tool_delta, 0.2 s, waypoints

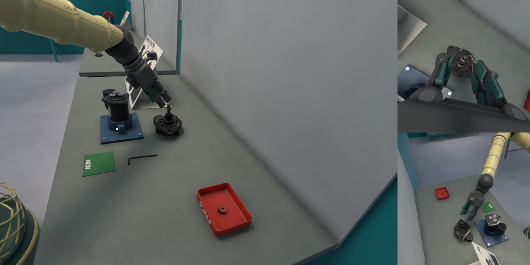R -114 310 705, 44 83 35, 63 -1 -78, 46. Base. Camera 464, 5 53 84, 100 -9 0

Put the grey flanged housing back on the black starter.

R497499516500500500492 B500500500
